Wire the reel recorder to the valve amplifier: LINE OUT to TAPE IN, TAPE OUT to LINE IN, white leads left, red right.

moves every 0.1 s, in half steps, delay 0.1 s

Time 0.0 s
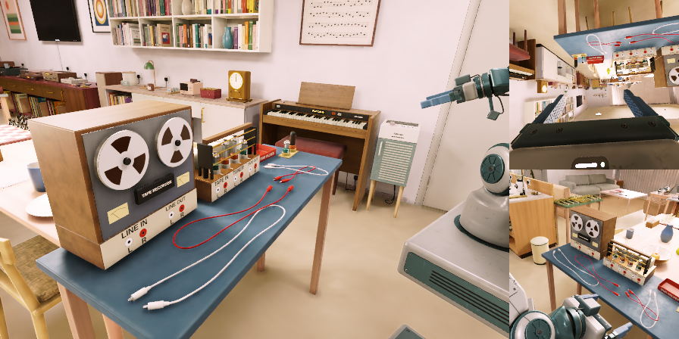C523 R637535475427541554441501419110e652464375

hold
B503500505
B510500517
B521501534
B531501551
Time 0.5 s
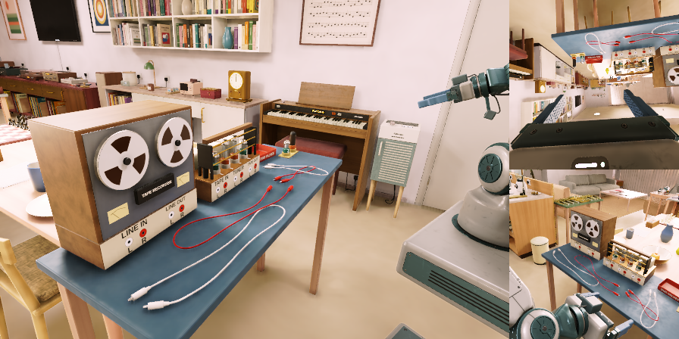C523 R631535477424541551445501417110e650464378

R496502502 B538502563
B542503570
B544503573
B543503569
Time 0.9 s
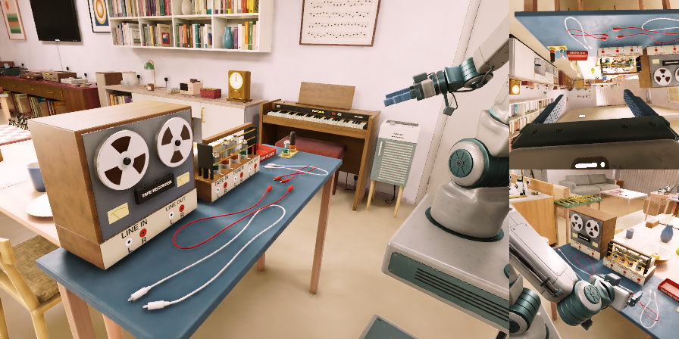C523 R605535482417541537460501408110e643464386

B539502562
B532502552
R501498499 B523501537
B512501521
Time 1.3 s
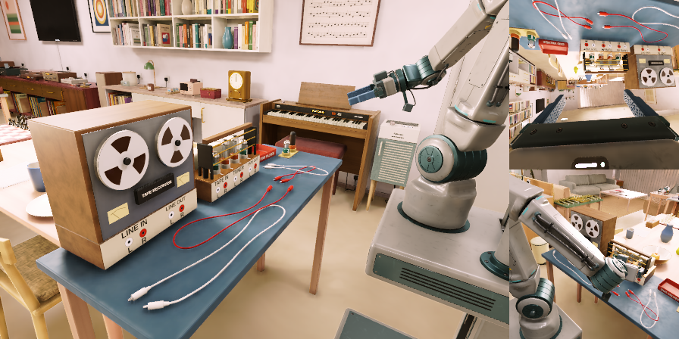C523 R576535483412541521477501403110e629464396

R503498500
hold
R503500500
hold
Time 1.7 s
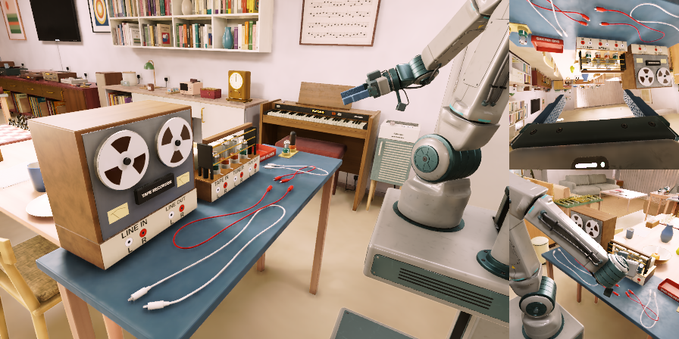C523 R575535482411541521478501402110e629464396

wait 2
B500500500
R496508496498496496500
R490518491494490492500
R482532484491484484500
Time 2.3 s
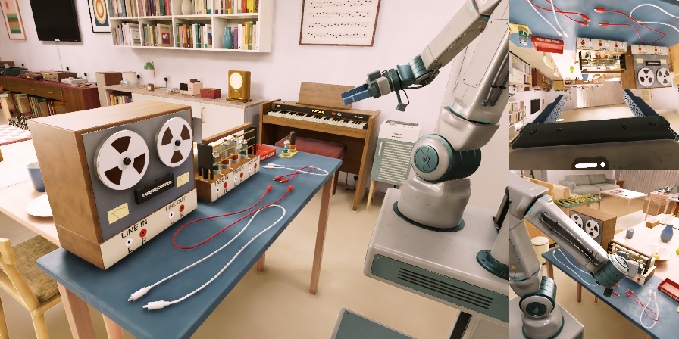C523 R574536482412543519480501402110e628463398

R475546477487480478500e498496533
R474558469486474471500e495496541
R474568463485468463500e487494550
R477574463486464455500e476496557
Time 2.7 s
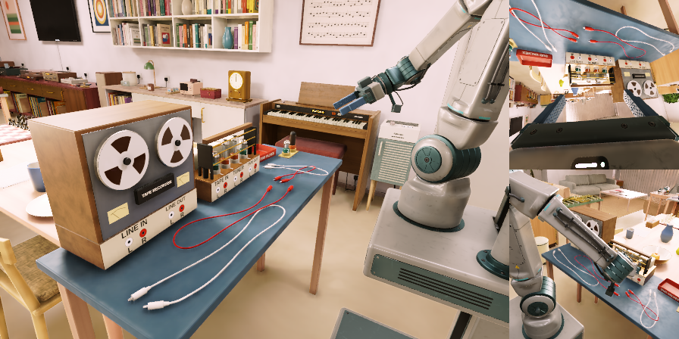C523 R570544477417556503493495400110e627463403

R481580461489460450500e468498560
R488582465493458445500
R493580472499454441500
R495576482506454439500
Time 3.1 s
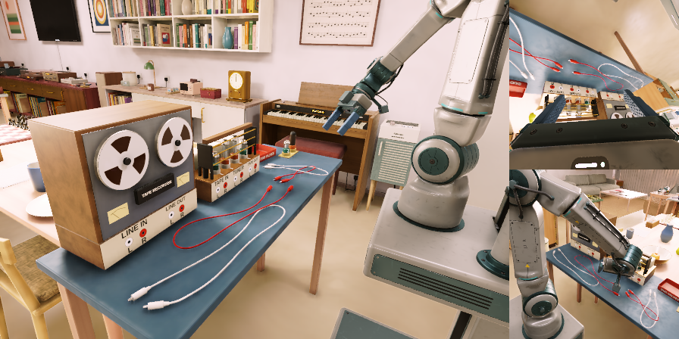C523 R566563469450583476520484403110e618462418

R491570495515452438500
R485562505522450442500e419514537
R474554517529450446500e411518525
R460546524535448451500e406520513
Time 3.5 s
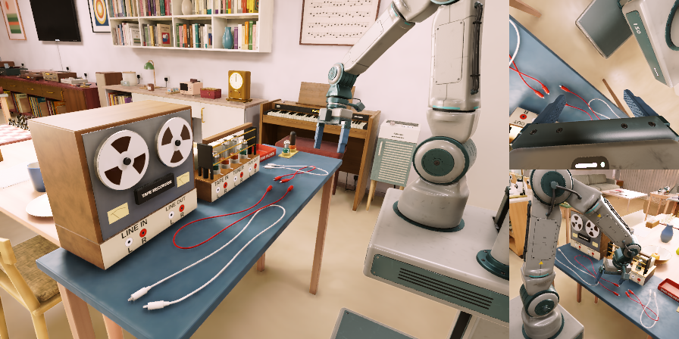C523 R564577468498597477545480413110e602465426

R444538527540448461500
R429530525541448469500
R418522520541450475500
R410518511540452482500
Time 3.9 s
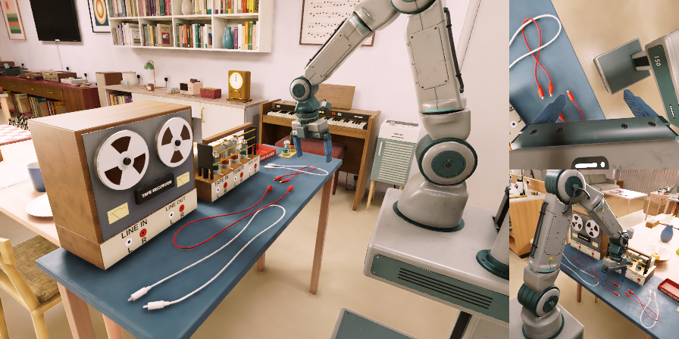C523 R552584474527596510570488430110e583470426

R407514503536454489500
R409512494529460494500
R419510489525466496500
R431508487520470499500e466518478
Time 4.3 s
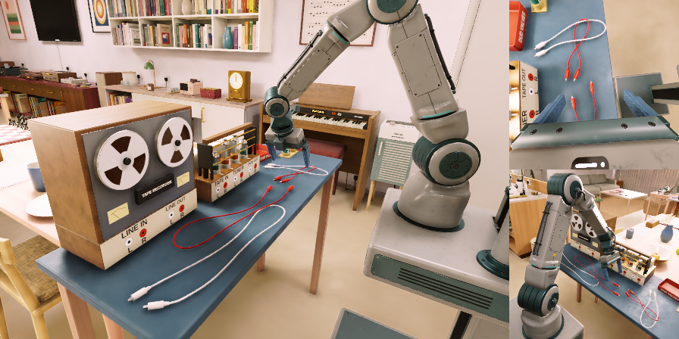C523 R535587474528588539586495450110e573475420

R448504486516478501500e479512484
R465504491510486501500
R483502495
hold
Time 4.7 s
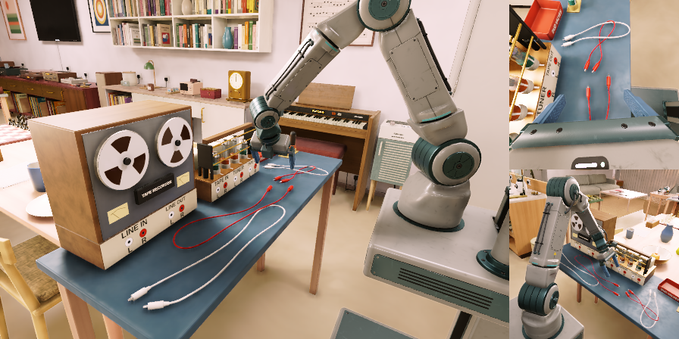C523 R523588471520582553594500465110e567478416

hold
hold
R500500500
R499506501500498500460
R498516506500498500460
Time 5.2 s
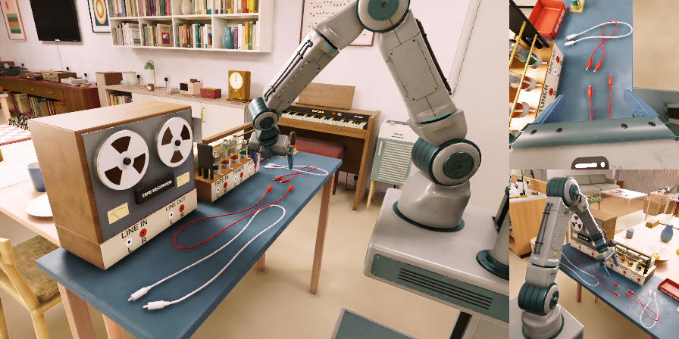C523 R522588471520582553594500465110e567478416

R494530510499500501460
R490542518499500501460
R490544518499500501463
R491536513
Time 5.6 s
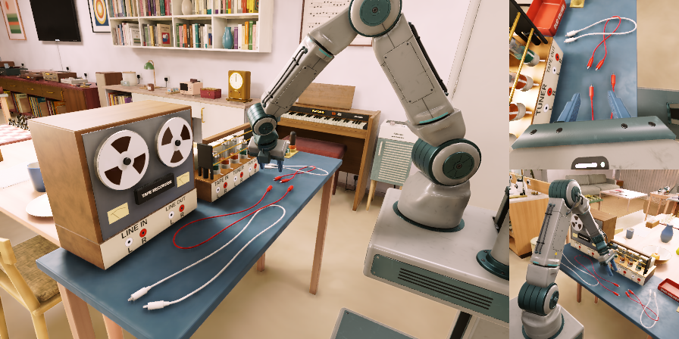C523 R521594473519583553594500466038e563481417

R495522509
R499510504
hold
hold
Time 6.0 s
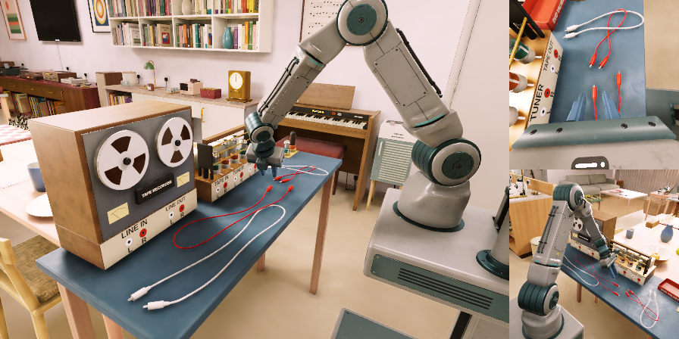C523 R520599476519583553594500465031e559484418

R500512503
R502526507500502500500
R502544513501506499500
R505554515501508499500
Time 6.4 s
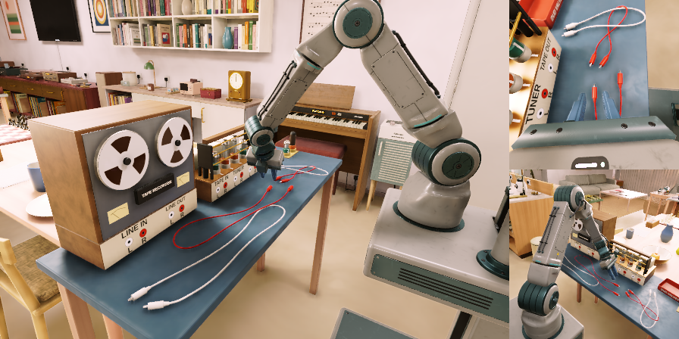C523 R520604477520582553593500464031e555487419

R504550514500506500500
R503540511500504500500
R503528505
R502522504
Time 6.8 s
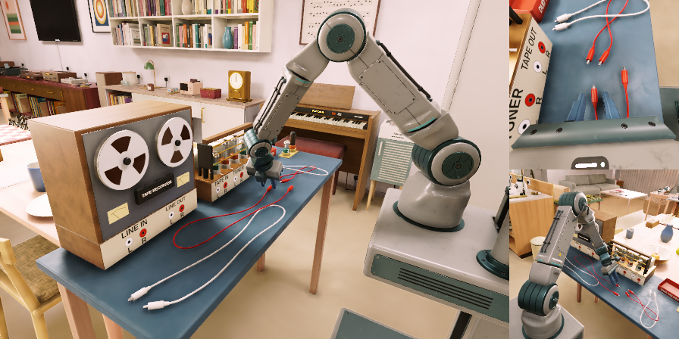C523 R521612479523582552592500461031e550492420

hold
R501504501
hold
hold
R500500500500500500470
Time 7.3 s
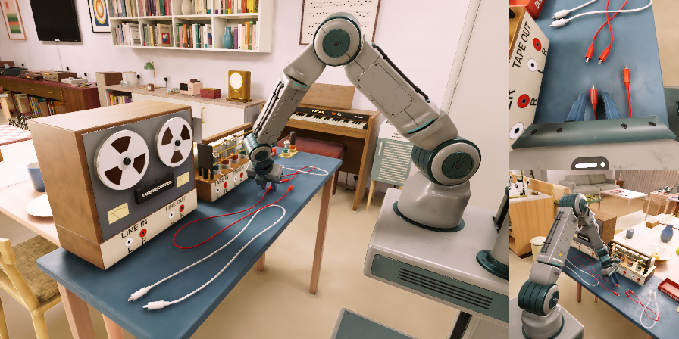C523 R521615480522582552592500461031e549494420

hold
hold
hold
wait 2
R497486497
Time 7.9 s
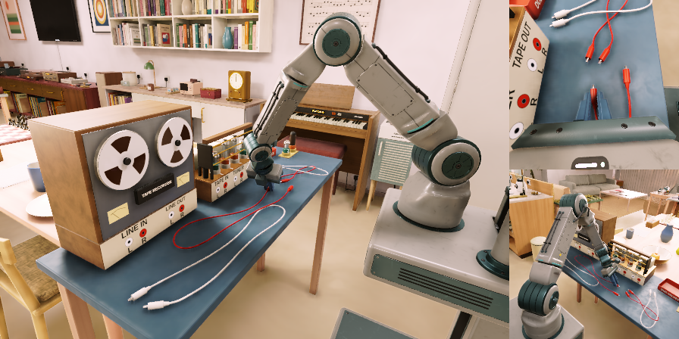C523 R521615480522582552592500461011e549495420

R497472495500498500500
R495460490497490500500
R495458490496482502500
R494460495493474502500
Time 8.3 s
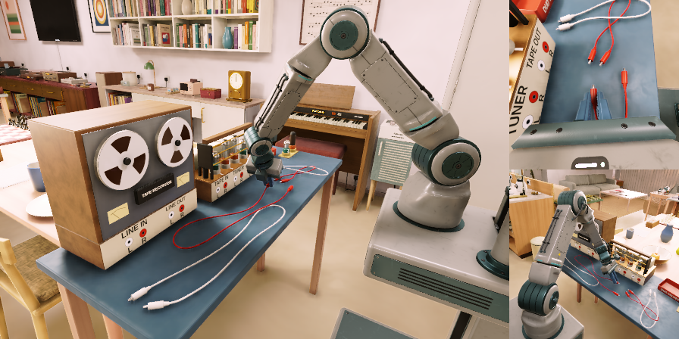C523 R520608478518583552594500467011e554489419

R494466500492468503500
R498474509490466502500
R499478516492464500500
R500484521493464502500
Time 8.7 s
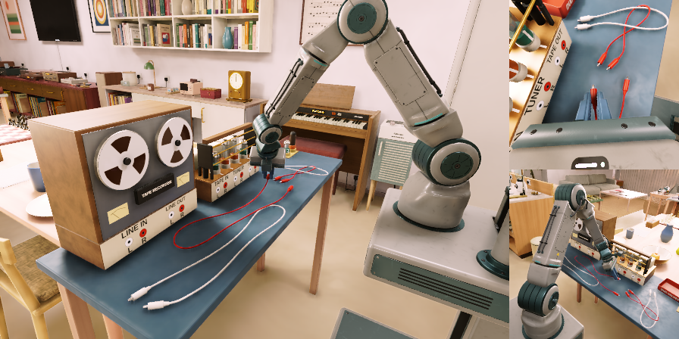C523 R519602479505586550600499491011e562482422

R503488524494464500500
R504494525494464500500
R503496527494464500500
R504498528497464500500
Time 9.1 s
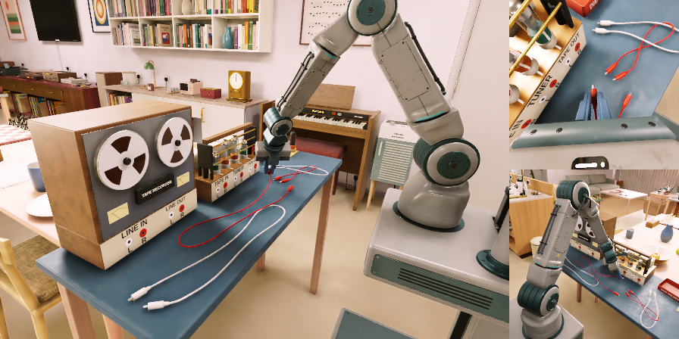C523 R520600484494588547599500514011e567479426

R504500528500464500500
R506502527500462500500
R506502527500462500500
R504502528501464501500
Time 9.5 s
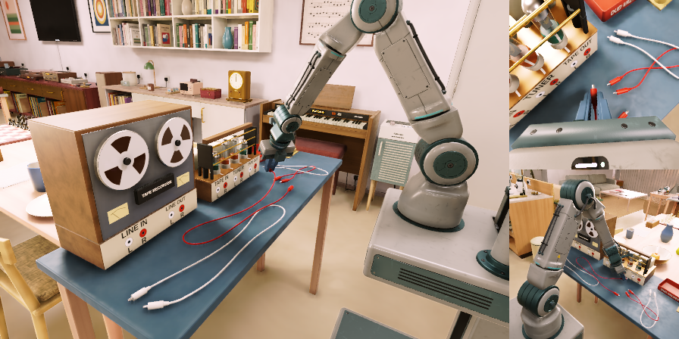C523 R521600489482589543592500540011e571478431

R503502527503464503500
R503504527504464504500
R504504528504464504500
R503504524504464504500e477512493
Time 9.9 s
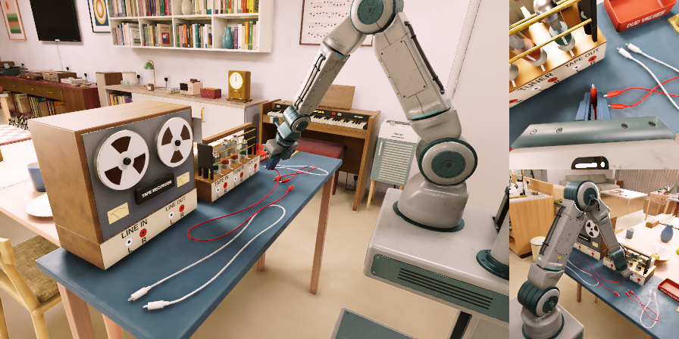C523 R521601495470587538578500562011e572478435

R501502525506464505500
R499502526507464507500
R498506530506466508500
R491514535505472507500
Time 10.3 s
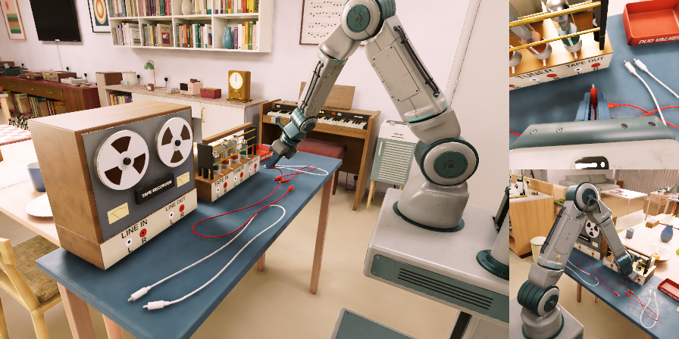C523 R521602501455584531557500582011e567482436

R482520535502480504500
R475520528501490501500
R478518518
R488510508
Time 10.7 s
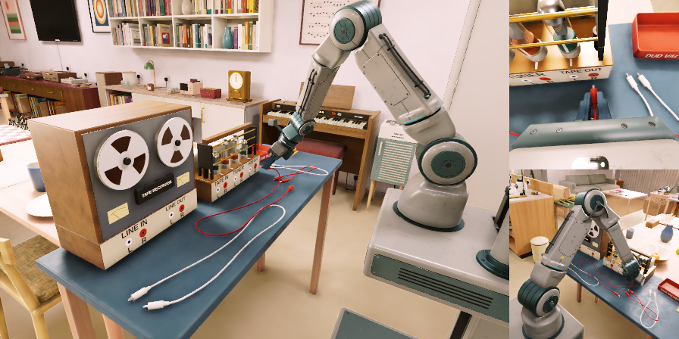C523 R517606507451583528549500587011e563487441

hold
hold
R500500500
R499500501
R493498505
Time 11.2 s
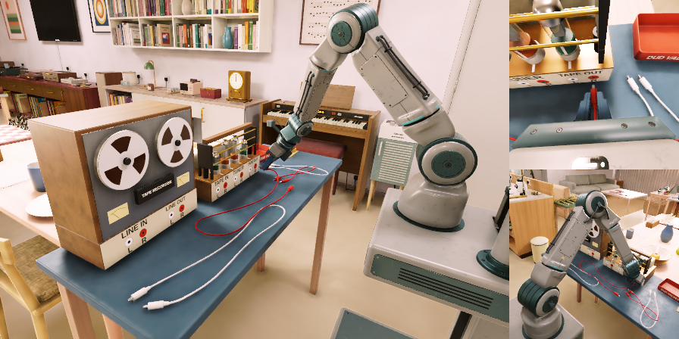C523 R516607508451583528549499587011e562488442

R489496509500498500500
R486498509
R485500511
R484502509
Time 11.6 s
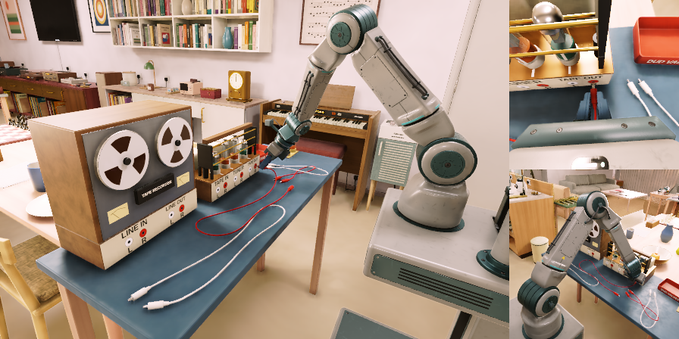C523 R514606509451583528549499587011e562489443

R482502508
R482502508
R479502511
R479502511
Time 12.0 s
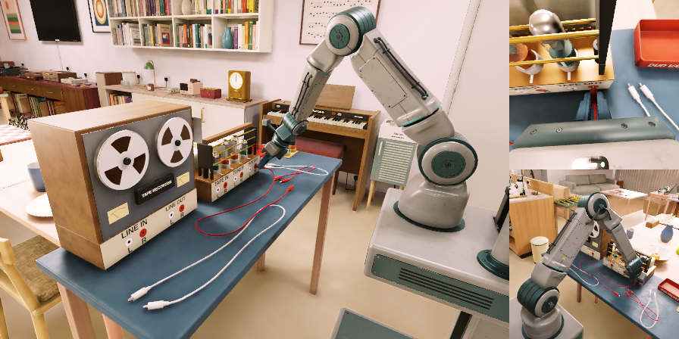C523 R512606510452583528549499587011e561490444

hold
hold
R495500503
R500500500
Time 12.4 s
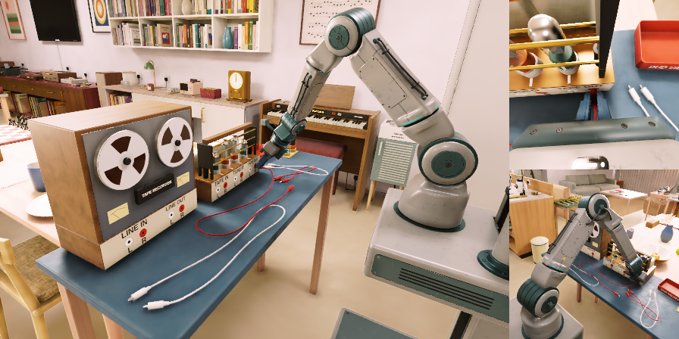C523 R511606511452583527549499587011e561490444

hold
hold
R499500499500500500519
Re494502495
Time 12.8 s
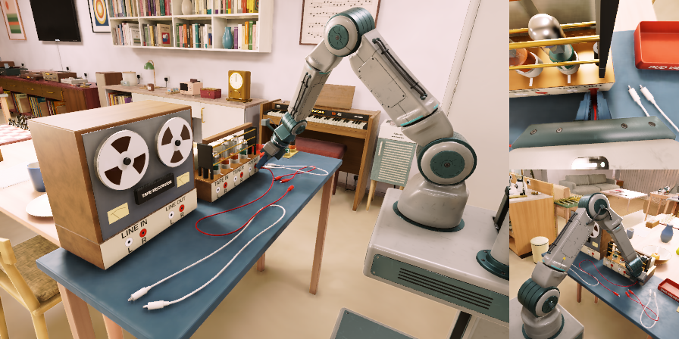C523 R511606511451583528549499587017e561490444

hold
hold
R503498500
R508488497
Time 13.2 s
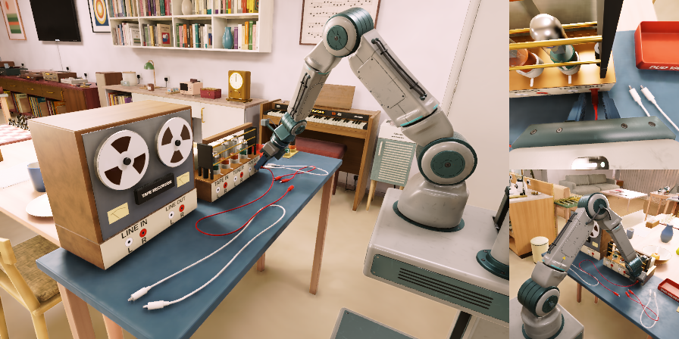C523 R511607511451583528549499587030e560490443

R514478494500502500500
R519470488500510503500
R523470483501520501500
R522476482501530501500
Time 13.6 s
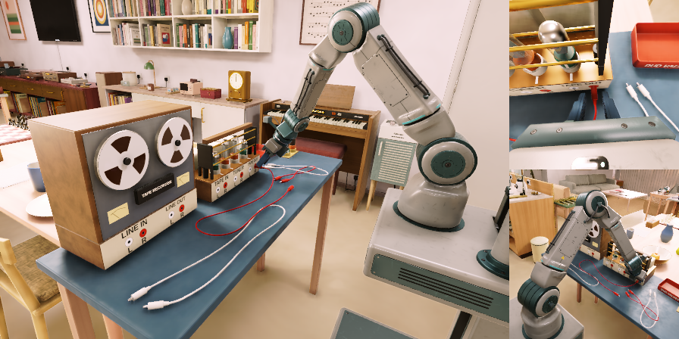C523 R514602509452582530553500585030e565485439

R520484483500536500500
R519492482500538500500
R519494482501538501500
R516496479501538501500
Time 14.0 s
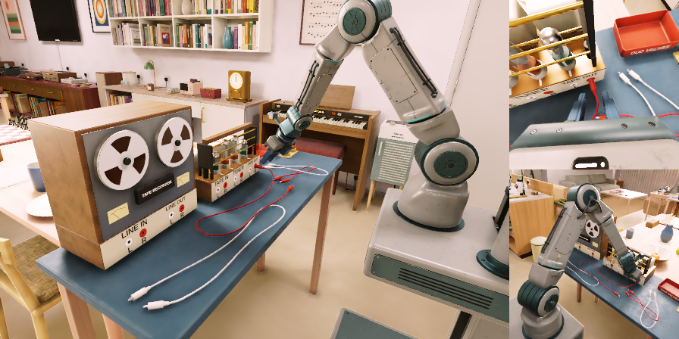C523 R519599505461582542573500569030e565482430

R516498479501538501500
R517498481503538500500
R519500479503538500500
R517500478501538501500
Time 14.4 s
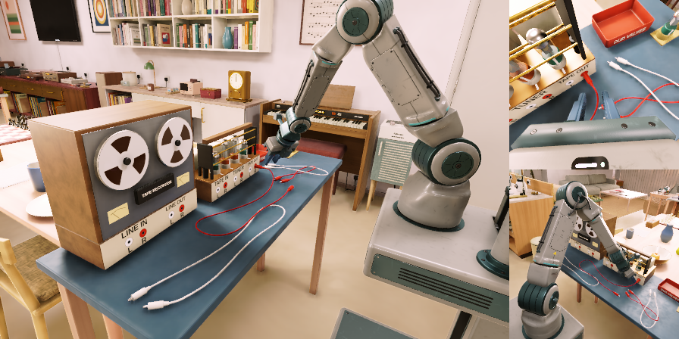C523 R522598501471581551587500549030e561483421

R517500478500538500500
R518500476501538499500
R517502478503538500500
R517502475503538500500
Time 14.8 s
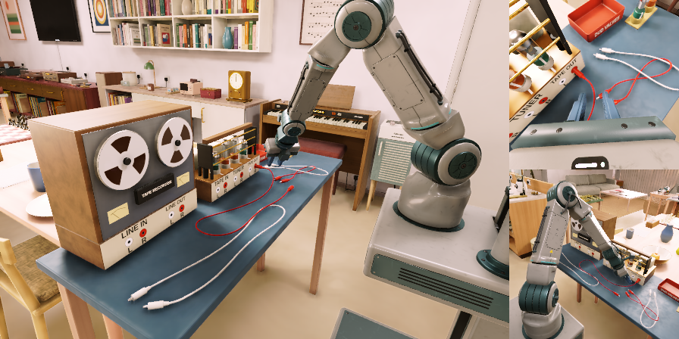C523 R526598496488581558598500521030e557486407

R517502478501538501500e491510471
R518502476500538500500e494508476
R518502476501536499500e492512476
R515502474501536499500e490514475
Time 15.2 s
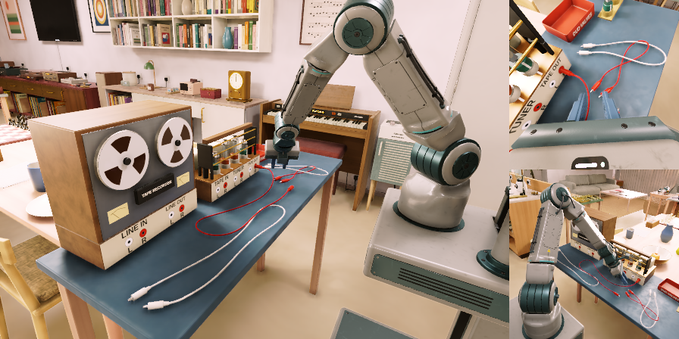C523 R530599491504580560600500493030e555488401

R517502475503538500500e490512481
R520502475503538500500e489512485
R518502473501538499500e489512485
R517502472500534500500
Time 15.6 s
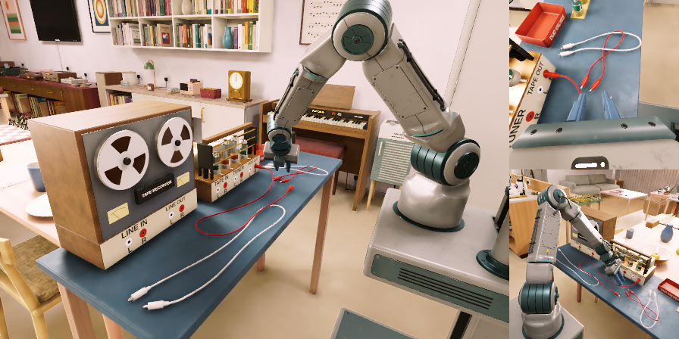C523 R533599486518579559595500470030e553490398

R518502471500528500500
R518502471501518499500
R515502471501510499500
R509502481
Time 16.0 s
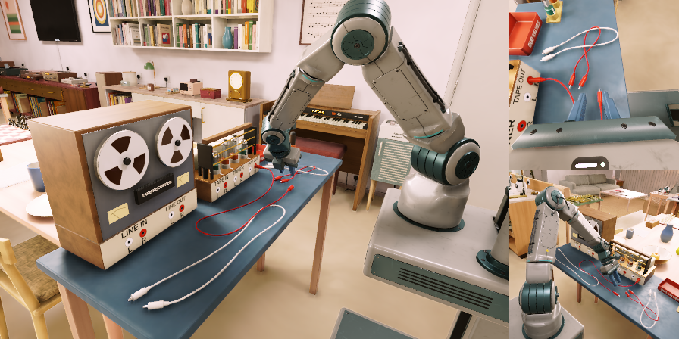C523 R537599480530579554588500452030e552492395

hold
hold
hold
R502512504
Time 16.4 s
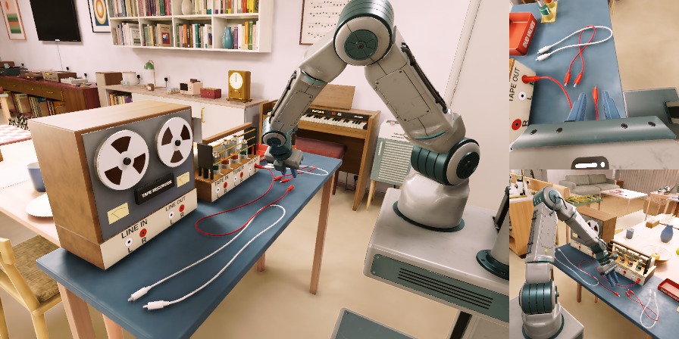C523 R538600477531578554587500450030e553492393

R505526507
R506542511
R508552512
R508550512499502499500
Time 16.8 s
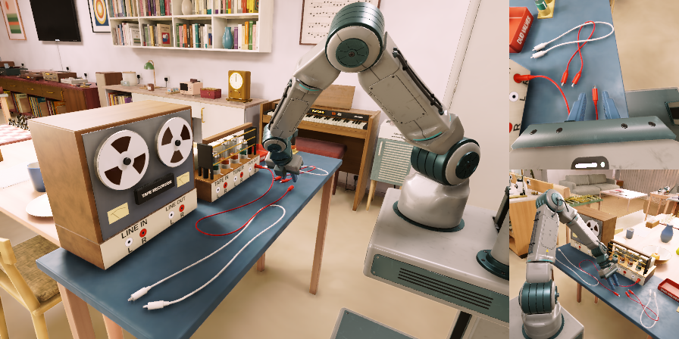C523 R539607479531578554587500450030e548497395

R505540510
R503528508
R504520504
hold
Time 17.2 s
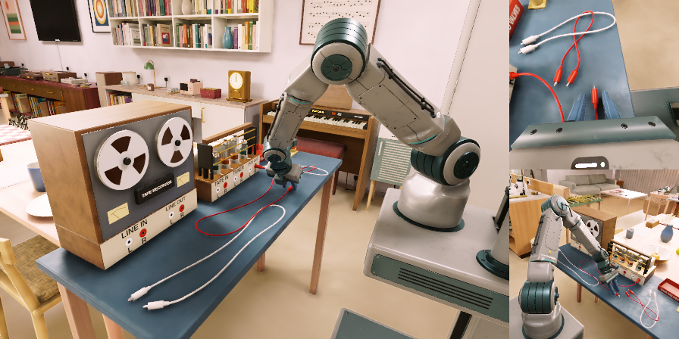C523 R540614481532578553586499449030e544501397

R501504501
R500500500
hold
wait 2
R500500500500500500470
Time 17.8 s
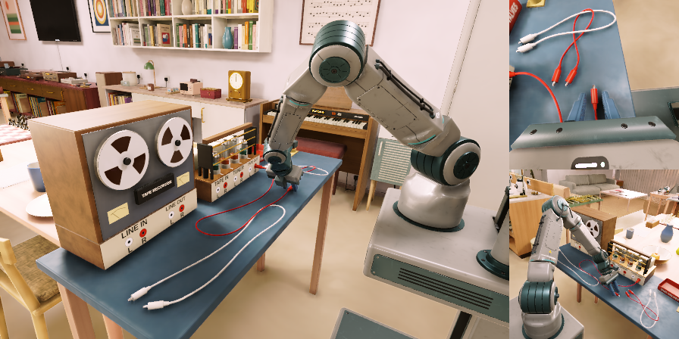C523 R540615481532579553586499449030e543502397

hold
hold
hold
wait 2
R499488499
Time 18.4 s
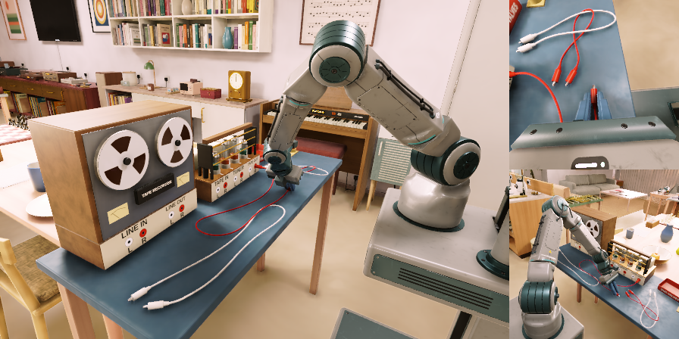C523 R540615481532578553586499449012e543502397

R497472495
R492450488
R485436478500498500500
R463440457501492501500
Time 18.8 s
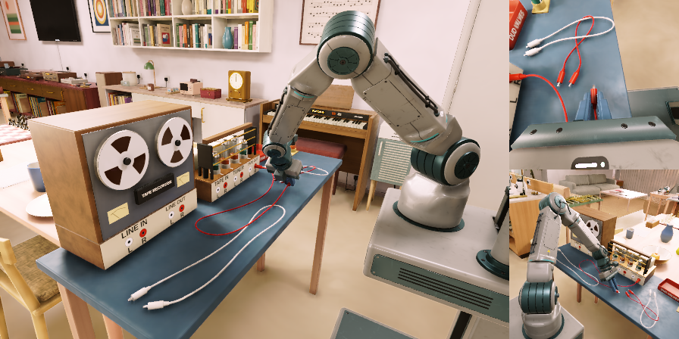C523 R538606478531579553586499450012e549496394

R445454438500482500500
R438472431500474500500
R440486436500466500500
R441498440500462500500
